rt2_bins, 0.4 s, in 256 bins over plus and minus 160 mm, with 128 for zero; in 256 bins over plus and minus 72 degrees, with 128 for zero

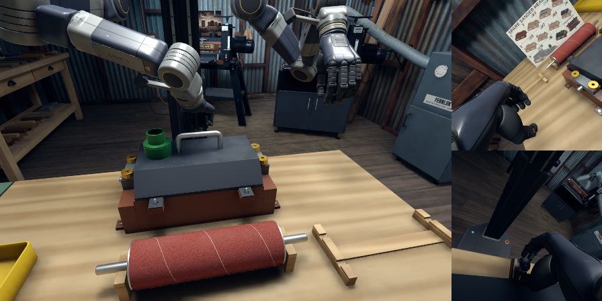R 330 5 109, 1 -2 -100, -94 34 -1, 29, tips 16 25 125, 24 69 125, 6 68 124, -10 42 58, -22 41 52. L 416 326 236, 0 0 -100, -99 13 0, 37, tips 14 -21 124, 21 -73 125, 4 -73 125, -12 -74 122, -28 -76 109. Base. Camera 931 -14 397, -86 16 -48, 18 98 0

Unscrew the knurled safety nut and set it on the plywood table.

0 128 127 128 129 128 50 172 127 128 128 128 128 128 128 129 129 128 127 132 129 126 131 128 128 128 128 128 128 156 128 128 128 128 128 128 128 128 128 128 128 128 128 128 128 128 128 128
